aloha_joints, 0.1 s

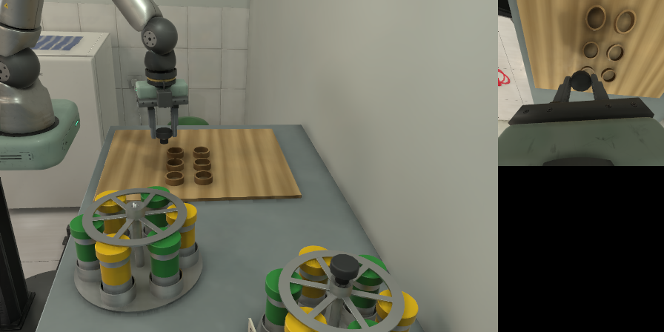R joints 19 17 -10 119 4 45 -132, 414 -195 979, 0 0 -100, 98 19 0, 38. Torso joints 529. Base. Camera 469 -1188 1414, 14 87 -47, 99 -13 5
[0.334, 0.290, -0.167, 2.080, 0.067, 0.777, -2.306, 0.34, 0.529, 0.000, 0.000, 0.000]

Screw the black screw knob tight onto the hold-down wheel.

[0.438, 0.315, -0.173, 2.001, 0.072, 0.832, -2.486, 0.26, 0.529, 0.000, 0.000, 0.000]
